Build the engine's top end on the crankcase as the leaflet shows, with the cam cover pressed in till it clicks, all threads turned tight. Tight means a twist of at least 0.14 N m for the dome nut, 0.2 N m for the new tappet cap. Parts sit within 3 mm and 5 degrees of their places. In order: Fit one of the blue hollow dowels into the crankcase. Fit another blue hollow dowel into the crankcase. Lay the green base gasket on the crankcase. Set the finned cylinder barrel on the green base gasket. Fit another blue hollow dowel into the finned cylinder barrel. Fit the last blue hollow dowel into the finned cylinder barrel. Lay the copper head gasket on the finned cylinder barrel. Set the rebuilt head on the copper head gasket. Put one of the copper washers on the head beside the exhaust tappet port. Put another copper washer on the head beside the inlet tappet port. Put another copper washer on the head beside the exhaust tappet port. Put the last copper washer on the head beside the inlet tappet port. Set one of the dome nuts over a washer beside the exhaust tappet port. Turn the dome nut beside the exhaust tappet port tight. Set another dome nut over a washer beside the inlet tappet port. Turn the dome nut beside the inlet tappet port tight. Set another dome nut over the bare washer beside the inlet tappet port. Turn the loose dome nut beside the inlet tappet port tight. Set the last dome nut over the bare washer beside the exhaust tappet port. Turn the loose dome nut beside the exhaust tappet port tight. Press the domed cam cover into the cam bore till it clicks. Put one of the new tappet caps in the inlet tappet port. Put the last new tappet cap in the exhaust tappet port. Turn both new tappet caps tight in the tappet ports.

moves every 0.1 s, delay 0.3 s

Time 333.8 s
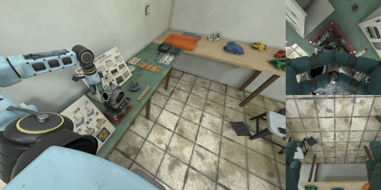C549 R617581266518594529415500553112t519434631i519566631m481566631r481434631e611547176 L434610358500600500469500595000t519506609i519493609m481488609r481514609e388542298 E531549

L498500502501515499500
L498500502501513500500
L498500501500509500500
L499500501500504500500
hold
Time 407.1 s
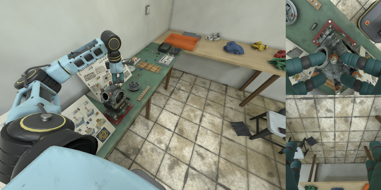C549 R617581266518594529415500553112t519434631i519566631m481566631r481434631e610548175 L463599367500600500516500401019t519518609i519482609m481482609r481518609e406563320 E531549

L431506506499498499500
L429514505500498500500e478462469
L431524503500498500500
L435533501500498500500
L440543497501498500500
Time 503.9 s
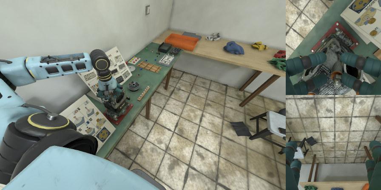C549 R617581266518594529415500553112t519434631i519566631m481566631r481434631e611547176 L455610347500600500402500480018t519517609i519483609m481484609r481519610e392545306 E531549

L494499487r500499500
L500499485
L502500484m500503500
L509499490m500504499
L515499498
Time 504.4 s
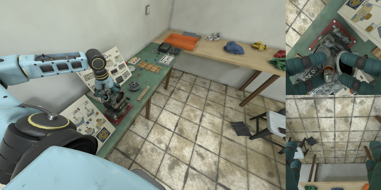C549 R617581266518594529415500553112t519434631i519566631m481566631r481434631e611547175 L451610347500600500402500480018t519517609i519483609m481481610r481517609e390542302 E531549

L512500506
L504501511m500501500
L499500513m500499500
L497500513m500499500r500499499
L491500508
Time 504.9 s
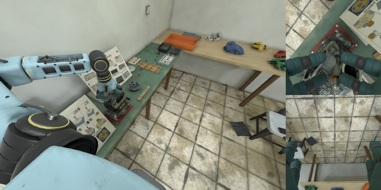C549 R617581266518594529415500553112t519434631i519566631m481566631r481434631e611547176 L455610345500600500402500480018t519517609i519483609m481484609r481517609e391544305 E531549

L484500501
L487499492
L494499487
L500499484
L502500484m500502499
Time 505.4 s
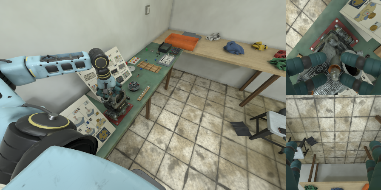C549 R617581266518594529415500553112t519434631i519566631m481566631r481434631e611547175 L452610349500600499402500480018t519517609i519483609m481483609r481517609e391544304 E531549

L509499490m500503499
L515499498m500504499
L512500506
L504501511m500501500
L499500513
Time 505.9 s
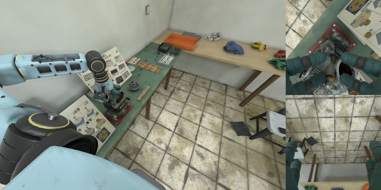C549 R617581266518594529415500553112t519434631i519566631m481566631r481434631e611547176 L452610344500600500402500480018t519517609i519483609m481481610r481517609e390540302 E531549

L497499513m500499500r500499500
L491500508
L484500501r500497499
L487499493
L494499487r500499500
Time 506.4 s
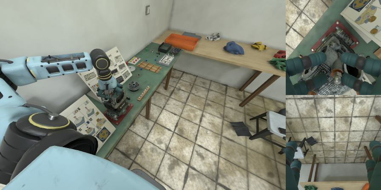C549 R617581266518594529415500553112t519434631i519566631m481566631r481434631e611547176 L455610348500600500402500480018t519517609i519483609m481484609r481519610e392546306 E531549

L500499484
L502500484m500502499
L509499490m500503499
L515499498m500504498
L512500506
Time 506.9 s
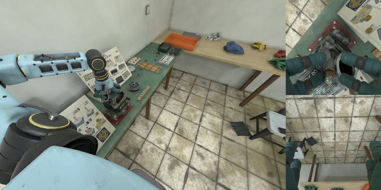C549 R617581266518594529415500553112t519434631i519566631m481566631r481434631e611547175 L451610346500600500402500480018t519517609i519483609m481480610r481517609e390541302 E531549

L504500511m500501500
L499500513
L497500513
L491500508r500498499
L484500501r500497498
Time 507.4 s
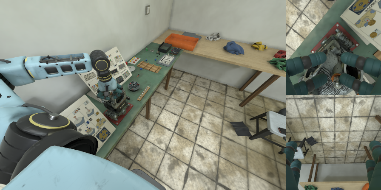C549 R617581266518594529415500553112t519434631i519566631m481566631r481434631e611547176 L455610346500600499402500480018t519517609i519483609m481484609r481518610e391545305 E531549

L487499493
L494499487r500499500
L500499484
L502500483
L508499490m500503498r500501500
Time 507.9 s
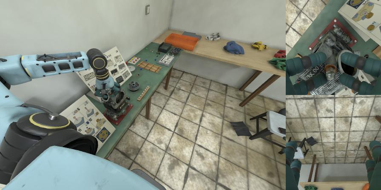C549 R617581266518594529415500553112t519434631i519566631m481566631r481434631e611547175 L451610348500600500402500480018t519517609i519483609m481483609r481517609e390542303 E531549

L515499498
L512500506
L505501511
L499500513
L497499513r500499500
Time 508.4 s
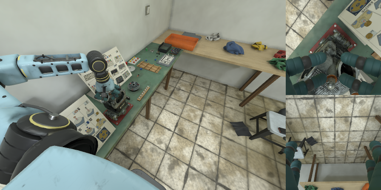C549 R617581266518594529415500553112t519434631i519566631m481566631r481434631e611548176 L454610344500600500402500480018t519517609i519483609m481483609r481517609e391542303 E531549

L490500508r500497499
L484500501
L487499492
L495499487
L500499484
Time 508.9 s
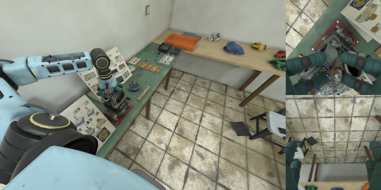C549 R617581266518594529415500553112t519434631i519566631m481566631r481434631e611547176 L454610349500600499402500480018t519517609i519483609m481483609r481519610e392545306 E531549

L501500483e497497494
L503499488
L506499496m500503499
L507500500
hold
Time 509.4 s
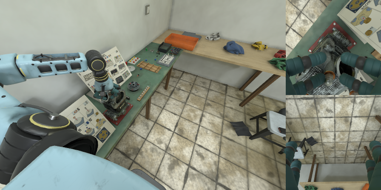C549 R617581266518594529415500553112t519434631i519566631m481566631r481434631e610548175 L451610344500600500402500480018t519517609i519483609m481481610r481517609e389540301 E531549

Lm500499500
Lm500499500
hold
hold
hold
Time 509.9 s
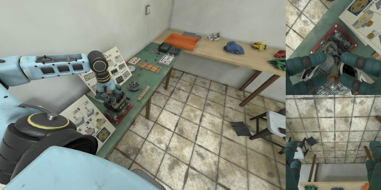C549 R617581266518594529415500553112t519434631i519566631m481566631r481434631e611547175 L454610344500600500402500480018t519517609i519483609m481483609r481517609e390542303 E531549

L504499500
L507499502501500500500
L505499505
L499500509
L497500512500500500500
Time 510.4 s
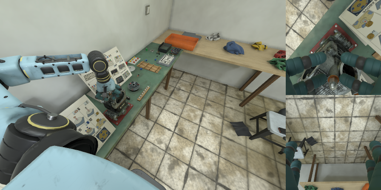C549 R617581266518594529415500553112t519434631i519566631m481566631r481434631e611547176 L454610344500600500402500480018t519517609i519483609m481483609r481517609e390543303 E531549

L497500514
L491500509
L484499501
L486499493
L494499487
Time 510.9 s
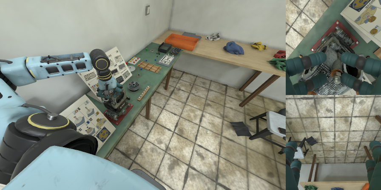C549 R617581266518594529415500553112t519434631i519566631m481566631r481434631e611547176 L455610348500600500402500480018t519517609i519483609m481483609r481519610e392546306 E531549

L500499484
L502500484m500503499
L508499490m500505499
L515499498m500505499
L513500506m500503499
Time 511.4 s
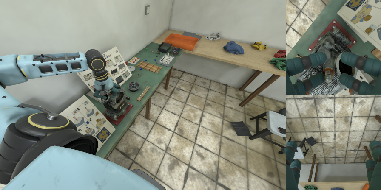C549 R617581266518594529415500553112t519434631i519566631m481566631r481434631e610548175 L451610346500600500402500480018t519517609i519483609m481479610r481517609e390541301 E531549

L505501511m500500499
L499500513m500499500
L498499513
L495499509
L492500502
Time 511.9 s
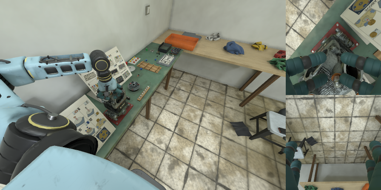C549 R617581266518594529415500553112t519434631i519566631m481566631r481434631e611547176 L455610346500600500402500480018t519517609i519483609m481484609r481518610e391545305 E531549

L493500493r500498499
L497499488
L499499490r500501500
Lr500501500
L500500498
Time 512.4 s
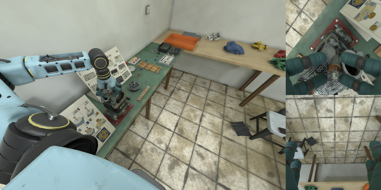C549 R617581266518594529415500553112t519434631i519566631m481566631r481434631e611547175 L453610348500600500402500480018t519517609i519483609m481483609r481517609e391544304 E531549

hold
hold
L498499499500513500500
L495500499500526500500
L494500500500534500500
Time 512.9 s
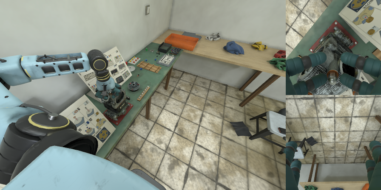C549 R617581266518594529415500553112t519434631i519566631m481566631r481434631e611547175 L453610346500600500402500480018t519517609i519483609m481483609r481518609e390543303 E531549

L494500500500534500500
L496500500500524500500
L498500499
hold
hold
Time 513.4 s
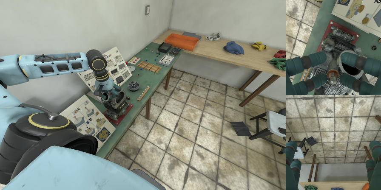C549 R617581266518594529415500553112t519434631i519566631m481566631r481434631e611547176 L451610347500600500401500515018t519517609i519483609m481483609r481518609e390541302 E531549

hold
Lt500495500i500505500m500505500r500495500
hold
Lt500495500i500505500m500505500r500495500
Lt500495500i500505500m500505500r500495500
Lt500495500i500505500m500499500r500500499
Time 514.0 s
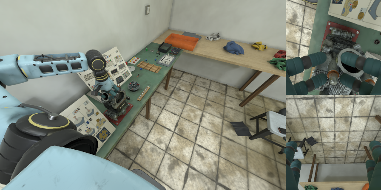C549 R617581266518594529415500553112t519434631i519566631m481566631r481434631e611547176 L451610347500600500403500526017t519516609i519484609m481484609r481517609e390541302 E531549

Lt500495500i500505500r500501500
Lt500495500i500505500m500499499r500501499
Lt500500499i500501499m500502499r500499499
L499500499500503500500t500497497i500506495m500509495r500491495
L498500499500508500500t500495494i500509491m500513491r500488492
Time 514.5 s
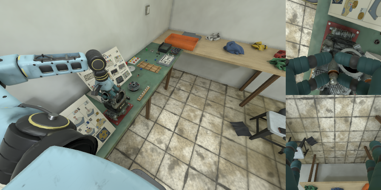C549 R617581266518594529415500553112t519434631i519566631m481566631r481434631e611547176 L451610347500600500403500525000t519508609i519492609m481486610r481514609e390541302 E531549

L497499500500513500500t500490490i500516484m500519483r500481484
L497499500500517500500t500492494i500512490m500515488r500485488
L496499500501519500500t500497497i500506494m500511491r500489492
L496499500501520500500t500501500i500501498m500507495r500494495
L496499500500519500500t500504502i500496502m500502499r500498499
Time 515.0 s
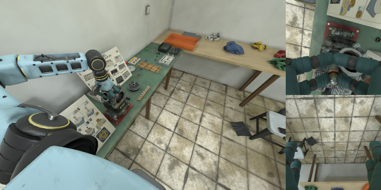C549 R617581266518594529415500553112t519434631i519566631m481566631r481434631e611547175 L451610347500600500406500533000t519505606i519495606m481488609r481512608e390541302 E531549

L497499501500517500500
L498499500500513500500i500497501r500498499
Lt500498498i500503497m500507495r500493495
L499500500t500490492i500514488m500517485r500483486
Lt500485486i500520478m500524475r500477476
